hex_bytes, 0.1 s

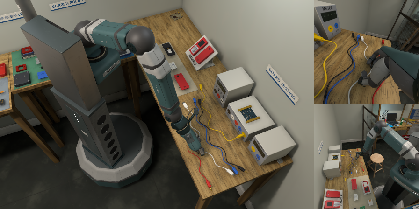R 184 1107 520, 46 86 21, 24 10 -96, 16, tips 18 25 106, 17 68 108, 6 44 75. Base. Camera 1908, -2 83 56, 100 2 0

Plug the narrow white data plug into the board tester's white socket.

79F81A7C57E7801825D54800800800800800800800800800800800800
